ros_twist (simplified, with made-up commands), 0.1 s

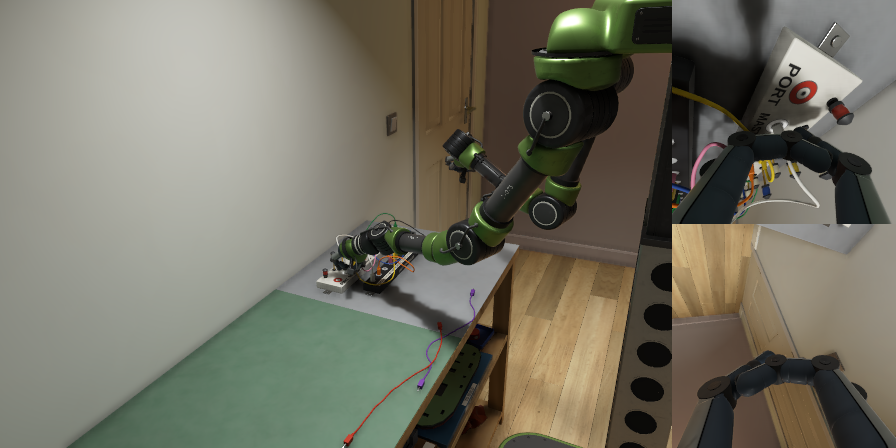R 533 -503 1064, 56 -65 -52, 83 48 28, 0, tips 0 -18 146, 12 -22 97, -12 20 146. L 736 -40 845, 49 -33 -80, 84 41 34, 0, tips 0 18 145, 12 21 97, -12 -20 146. Base. Camera -52 1223 1624, 50 -78 -39, -85 -52 -7

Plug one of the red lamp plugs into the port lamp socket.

right_twist: {linear: {x: 0.000, y: 0.000, z: 0.000}, angular: {x: 0.00, y: 0.00, z: 0.00}}
right_gripper: {position: 0.000}
right_thumb: {thumb_x: 0.000, thumb_y: 0.000, thumb_z: 0.000}
right_index: {index_x: 0.000, index_y: 0.000, index_z: 0.000}
right_middle: {middle_x: 0.000, middle_y: 0.000, middle_z: 0.000}
left_twist: {linear: {x: -0.022, y: 0.019, z: 0.031}, angular: {x: 0.00, y: 0.00, z: 0.00}}
left_gripper: {position: 0.000}
left_thumb: {thumb_x: 0.000, thumb_y: 0.000, thumb_z: 0.000}
left_index: {index_x: 0.000, index_y: 0.000, index_z: 0.000}
left_middle: {middle_x: 0.000, middle_y: 0.000, middle_z: 0.000}
cmd_vel: {linear: {x: 0.000, y: 0.000}, angular: {z: 0.00}}
